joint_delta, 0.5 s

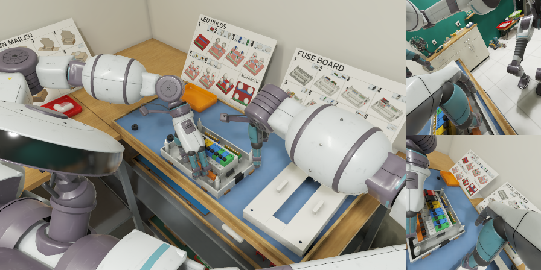R joints 148 63 -99 131 74 -70 57, 643 -182 162, -1 0 -100, 97 25 -1, 60, tips 21 3 153, 21 113 155, 9 54 92. L joints 138 42 -104 114 128 -58 -60, 581 12 64, 1 0 -100, 48 87 0, 56, tips 21 -20 153, 34 -96 154, 9 -96 154. Torso joints 274. Camera -44 -398 824, 66 38 -65, 46 -89 -6

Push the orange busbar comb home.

R500500500500500500500501t500500500i500500500m500500500 L499497501497500500501499t500500500m500500500
